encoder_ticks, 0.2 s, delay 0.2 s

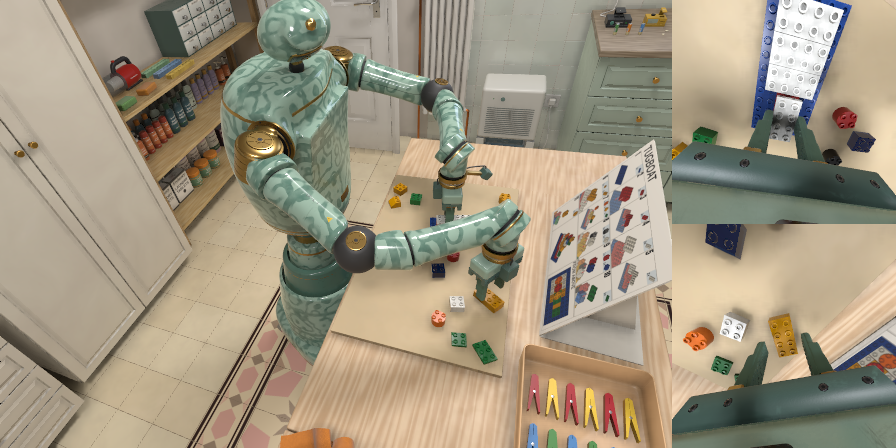R joints 77 30 -68 67 107 -113 -73, 595 -238 60, 0 1 -100, 60 80 1, 47. L joints 83 6 -86 84 111 -110 -55, 465 -27 65, 0 0 -100, 22 -98 0, 30. Torso joints 324. Base. Camera 559 -859 834, -34 65 -68, 93 36 -13
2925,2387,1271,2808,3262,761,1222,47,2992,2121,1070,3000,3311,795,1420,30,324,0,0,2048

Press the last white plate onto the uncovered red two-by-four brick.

2925,2387,1271,2808,3262,761,1222,47,2975,2125,1071,2997,3290,809,1406,0,324,0,0,2048
